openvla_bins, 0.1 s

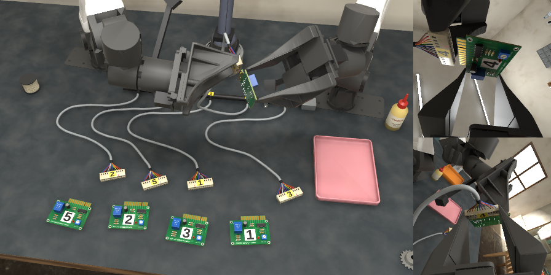R 40 -125 755, 98 17 0, 2 -16 -99, 51. L 79 -85 715, -80 20 -57, 33 94 -13, 50. Camera 789, -1 -62 -79

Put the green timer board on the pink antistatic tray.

128 128 128 128 128 128 158 128 128 128 128 128 128 153
